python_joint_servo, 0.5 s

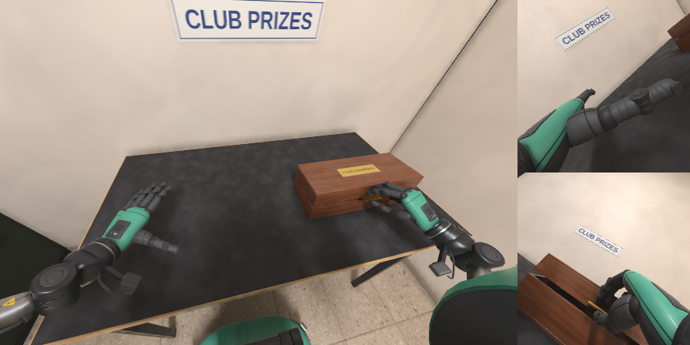R joints -19 12 48 106 118 -60 -84, 381 -435 105, 78 31 -55, 53 16 83, 21, tips 15 28 125, 24 64 126, 6 64 125, -10 40 66, -21 39 60. L joints 44 84 -80 132 -36 -32 105, 438 200 64, 48 -19 -85, -79 31 -52, 96, tips 123 -8 35, 27 -143 96, 5 -153 102, -18 -145 97, -40 -123 85. Torso joints 244. Base. Camera 138 -17 519, 69 -16 -70, -19 -98 2
right.servo_j([-0.339, 0.209, 0.842, 1.855, 2.065, -1.050, -1.464])
right.gripper.move(0.021)
right.move_thumb(0.015, 0.028, 0.125)
right.move_index(0.024, 0.064, 0.126)
right.move_middle(0.006, 0.064, 0.125)
right.move_ring(-0.010, 0.040, 0.066)
right.move_little(-0.021, 0.039, 0.060)
left.servo_j([0.769, 1.464, -1.388, 2.304, -0.627, -0.551, 1.839])
left.gripper.move(0.096)
left.move_thumb(0.123, -0.008, 0.035)
left.move_index(0.027, -0.143, 0.096)
left.move_middle(0.005, -0.153, 0.102)
left.move_ring(-0.018, -0.145, 0.097)
left.move_little(-0.040, -0.123, 0.085)
torso.move(0.244)
base.move(0.000, 0.000, 0.000)

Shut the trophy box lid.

right.servo_j([-0.350, 0.209, 0.816, 1.786, 2.136, -1.065, -1.606])
right.gripper.move(0.020)
right.move_thumb(0.016, 0.031, 0.124)
right.move_index(0.024, 0.065, 0.126)
right.move_middle(0.006, 0.065, 0.126)
left.servo_j([0.771, 1.466, -1.388, 2.306, -0.624, -0.552, 1.837])
left.move_index(0.027, -0.143, 0.097)
left.move_middle(0.005, -0.154, 0.102)
base.move(0.000, 0.000, 0.001)
